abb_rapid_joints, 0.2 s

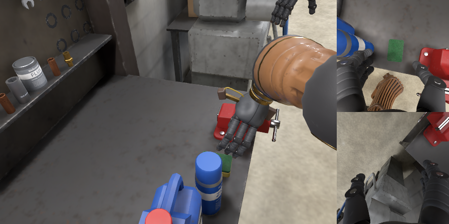R joints 109 -22 2 8 -111 -67, 679 23 308, 0 0 -100, 0 100 0, 126, tips 0 -75 145, 23 74 147, 0 74 147, -23 74 147. L joints -7 126 133 -92 69 10, 422 443 151, 18 37 -91, 78 -62 -10, 90, tips 0 55 145, 23 -53 146, 0 -53 146, -23 -53 147. Torso joints 779. Camera 29 738 677, 72 -23 -66, -39 -92 -10
T_ROB_R: MoveAbsJ [109.5,-21.7,2.4,7.6,-110.5,-66.8], vmax, fine, tool0;
T_ROB_R: g_MoveTo 126.1;
T_ROB_R: Set_thumb [0.0,-75.3,145.1];
T_ROB_R: Set_index [23.0,73.6,146.7];
T_ROB_R: Set_middle [0.0,73.6,146.7];
T_ROB_R: Set_ring [-23.0,73.6,146.7];
T_ROB_L: MoveAbsJ [-6.6,126.4,133.1,-91.8,68.8,10.4], vmax, fine, tool0;
T_ROB_L: g_MoveTo 90.5;
T_ROB_L: Set_thumb [0.0,55.3,144.9];
T_ROB_L: Set_index [23.0,-52.8,146.4];
T_ROB_L: Set_middle [0.0,-52.9,146.4];
T_ROB_L: Set_ring [-23.0,-52.7,146.6];
Set_torso [778.8];

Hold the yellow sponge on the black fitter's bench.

Stop;
